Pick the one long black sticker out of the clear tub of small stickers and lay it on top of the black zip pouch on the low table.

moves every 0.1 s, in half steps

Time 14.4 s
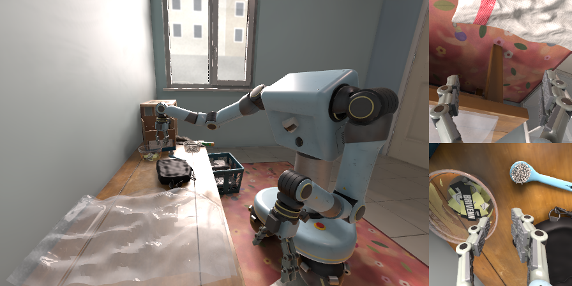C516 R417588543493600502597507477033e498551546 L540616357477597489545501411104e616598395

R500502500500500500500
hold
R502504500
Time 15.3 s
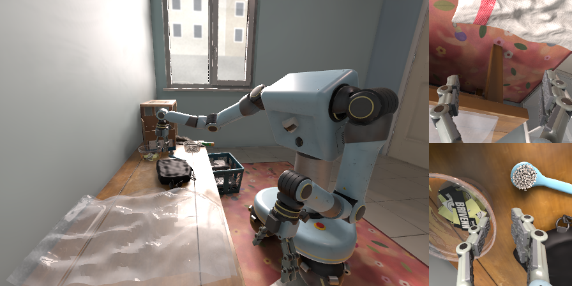C516 R417598544494600502597507477033e499554544 L540616357477597489545501411104e616598395

R511532498
R519516495
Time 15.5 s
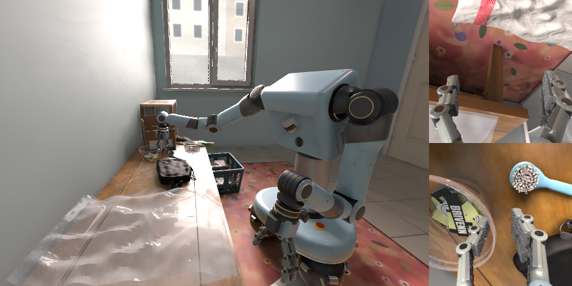C516 R418603544493600502597507477033e500556545 L540616357477597489545501411104e616598395

R523504494
R524502492
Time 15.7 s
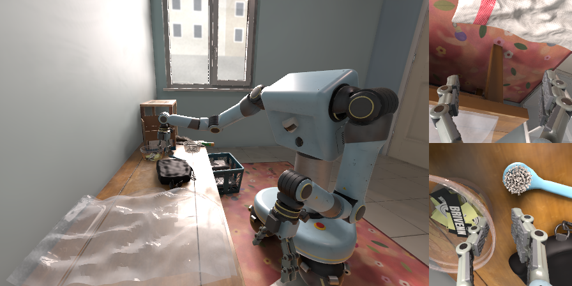C516 R420604543493600502597507477033e503556547 L540616357477597489545501411104e616598395

R526502493
R526502493
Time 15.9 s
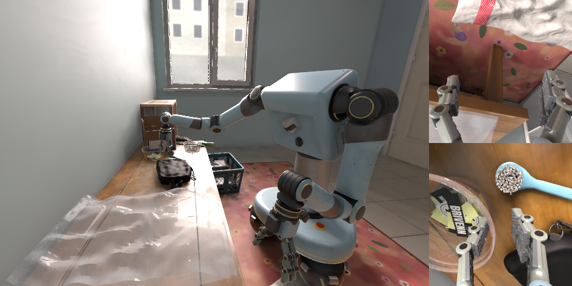C516 R423604542493600502597507477033e505557550 L540616357477597489545501411104e616598395

R524502492
R520502493
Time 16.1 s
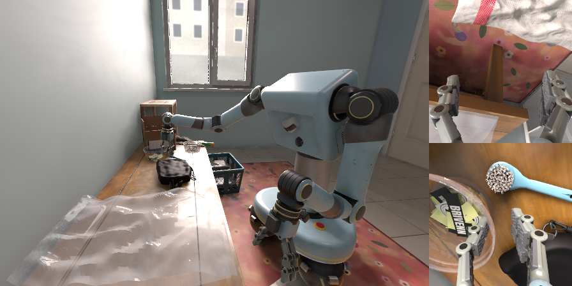C516 R425604541493600502597507477033e508557552 L540616357477597489545501411104e616598395

R511502496
R504500499
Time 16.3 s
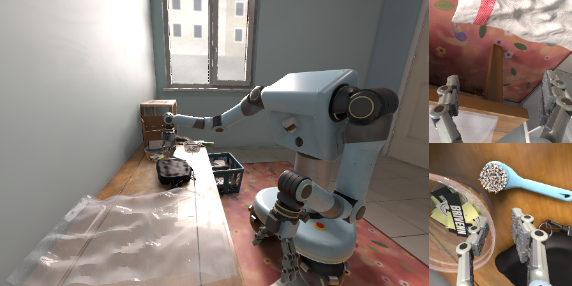C516 R427604541493600502597507477033e509556554 L540616357477597489545501411104e616598395

hold
hold
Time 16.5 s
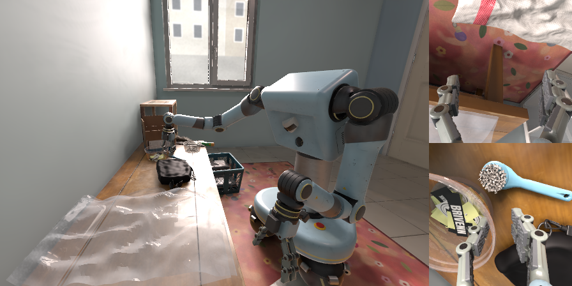C516 R427604541493600502597507477033e509556554 L540616357477597489545501411104e616598395

hold
hold
R498492502
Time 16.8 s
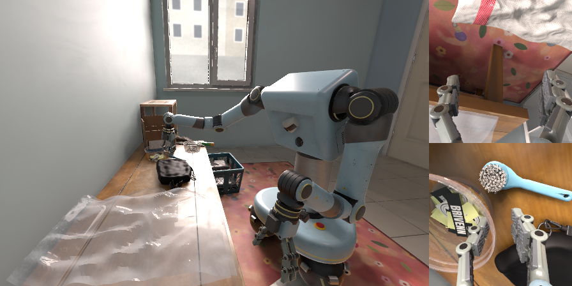C516 R427604541493600502597507477033e509556554 L540616357477597489545501411104e616598395

R498482502
R496466501
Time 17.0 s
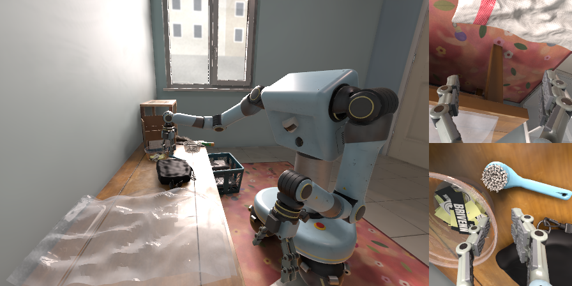C516 R427601541493600502597507477033e508556554 L540616357477597489545501411104e616598395

R491452502
R485442505
